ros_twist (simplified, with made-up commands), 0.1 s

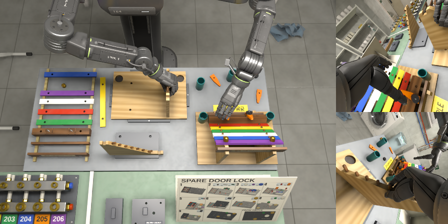R 447 155 163, 30 -1 -95, 1 100 -1, 7, tips 13 26 105, 18 45 106, 1 46 105, -11 46 103, -24 45 92. L 535 369 210, 10 0 -99, -82 56 -9, 81, tips 13 10 103, 18 -89 104, 3 -90 105, -11 -90 102, -24 -88 86. Base. Camera 931 145 1246, -34 1 -94, 0 100 0

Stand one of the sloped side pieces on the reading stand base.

right_twist: {linear: {x: 0.002, y: -0.001, z: -0.022}, angular: {x: 0.00, y: 0.00, z: 0.00}}
right_gripper: {position: 0.000}
right_thumb: {thumb_x: 0.000, thumb_y: 0.000, thumb_z: 0.000}
right_index: {index_x: 0.000, index_y: 0.000, index_z: 0.000}
right_middle: {middle_x: 0.000, middle_y: 0.000, middle_z: 0.000}
right_ring: {ring_x: 0.002, ring_y: 0.022, ring_z: -0.001}
right_little: {little_x: 0.000, little_y: 0.000, little_z: 0.000}
left_twist: {linear: {x: 0.000, y: 0.000, z: 0.000}, angular: {x: 0.00, y: 0.00, z: 0.00}}
left_gripper: {position: 0.081}
left_thumb: {thumb_x: 0.000, thumb_y: 0.000, thumb_z: 0.000}
left_index: {index_x: 0.000, index_y: 0.000, index_z: 0.000}
left_middle: {middle_x: 0.000, middle_y: 0.000, middle_z: 0.000}
left_ring: {ring_x: 0.000, ring_y: 0.000, ring_z: 0.000}
left_little: {little_x: 0.000, little_y: 0.000, little_z: 0.000}
cmd_vel: {linear: {x: 0.000, y: 0.000}, angular: {z: 0.00}}
